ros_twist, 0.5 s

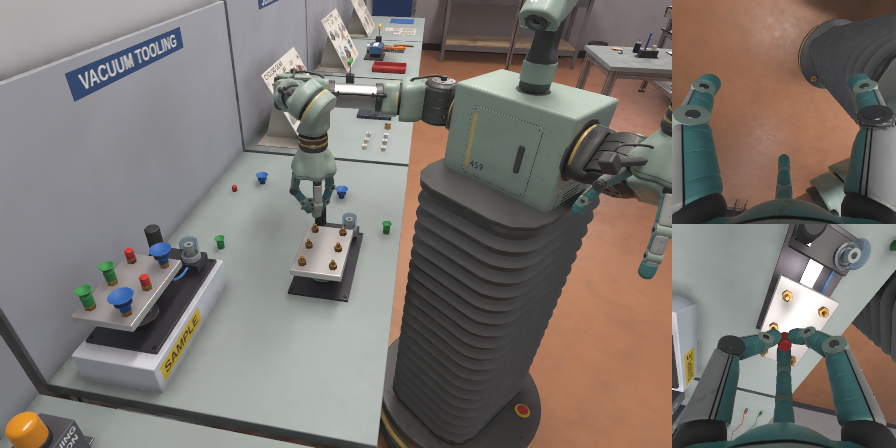R 436 -214 177, 0 -1 -100, -56 83 0, 10, tips 0 -12 146, 12 7 146, -12 6 146. L 268 326 345, 0 0 -100, 0 -100 0, 142, tips 0 82 147, 71 -41 147, -71 -41 147. Base. Camera 904 443 700, -51 -64 -57, -78 62 1

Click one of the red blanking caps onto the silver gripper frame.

right_twist: {linear: {x: -0.022, y: 0.088, z: -0.017}, angular: {x: 0.01, y: 0.01, z: 0.44}}
right_gripper: {position: 0.000}
right_thumb: {thumb_x: 0.000, thumb_y: 0.000, thumb_z: 0.000}
right_index: {index_x: 0.000, index_y: 0.000, index_z: 0.000}
right_middle: {middle_x: 0.000, middle_y: 0.000, middle_z: 0.000}
left_twist: {linear: {x: 0.000, y: 0.001, z: 0.000}, angular: {x: 0.00, y: 0.00, z: 0.00}}
left_gripper: {position: 0.142}
left_thumb: {thumb_x: 0.000, thumb_y: 0.000, thumb_z: 0.000}
left_index: {index_x: 0.000, index_y: 0.000, index_z: 0.000}
left_middle: {middle_x: 0.000, middle_y: 0.000, middle_z: 0.000}
cmd_vel: {linear: {x: 0.000, y: 0.000}, angular: {z: 0.000}}
